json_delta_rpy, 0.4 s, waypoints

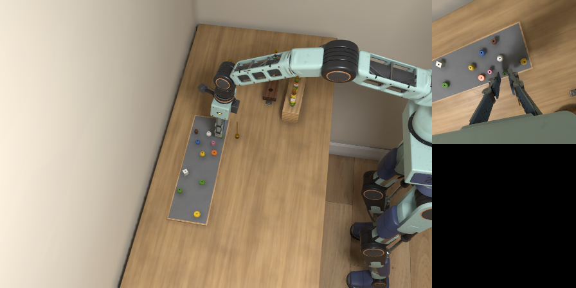R 698 0 60, 10 -1 -100, -11 -99 0, 22. Base. Camera 483 1000 1468, 13 -55 -83, -98 -18 -3

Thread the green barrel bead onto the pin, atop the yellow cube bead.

{"arm": {"position": {"x": 0.1, "y": 0.1, "z": -30.2}}}
